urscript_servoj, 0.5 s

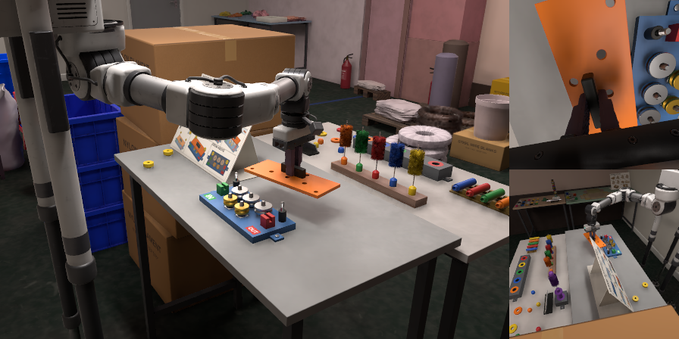R joints 79 87 -94 114 -94 87 113, 657 -164 98, 1 0 -100, -98 -22 -1, 14. Torso joints 681. Base. Camera -27 -1035 550, 50 78 -38, 84 -55 0
servoj([1.3780, 1.5206, -1.6427, 1.9976, -1.6489, 1.5204, 1.9726])
rq_move(222)
set_torso([0.681])
set_base([0.000, 0.000, 0.0000])

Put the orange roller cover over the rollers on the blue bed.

servoj([1.4625, 1.5465, -1.6305, 2.1249, -1.6200, 1.5329, 1.1802])
rq_move(254)
set_torso([0.683])
